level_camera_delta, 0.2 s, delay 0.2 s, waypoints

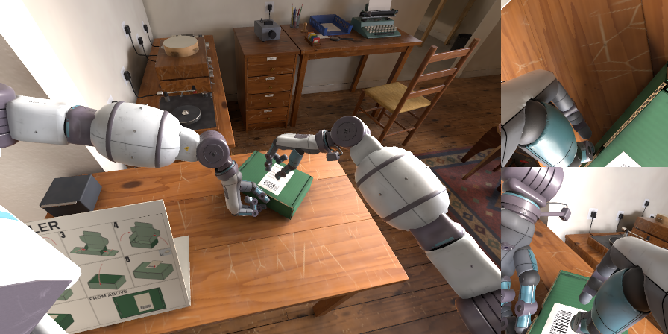R 77 545 470, -39 91 -14, -76 -23 61, 7, tips 22 37 155, 24 75 155, 9 55 93. L 40 601 380, 83 53 14, 33 -68 66, 0, tips 21 -46 151, 25 -70 155, 9 -55 79. Base. Head 29 48. Camera 1437, 0 75 66, 100 0 0

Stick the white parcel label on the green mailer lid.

R507523557500499499496t500504499i500500500m500500500 L500501500500500499500t502484494i503519492m500501500 B500500500 E499499
